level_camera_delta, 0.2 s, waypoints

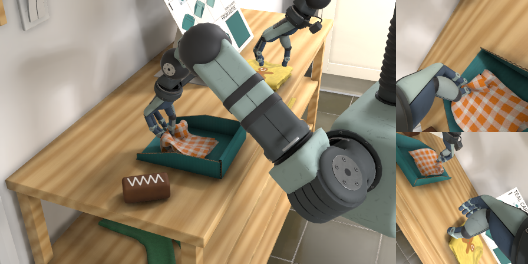R 186 554 1216, 0 100 -1, -99 0 16, 46, tips 13 10 105, 18 69 105, 3 69 105, -10 69 102. L -85 666 1057, 28 95 -12, 86 -30 -41, 0, tips 11 -30 104, 18 -39 105, 3 -38 105, -10 -38 102. Base. Camera 1502, -1 53 85, 100 2 0

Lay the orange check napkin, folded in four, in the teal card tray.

R499500500500499500501t500500499i500501500m500501500r500500500 L484500506502497505569t502535500i499461501m499457500r498461501 B500500500
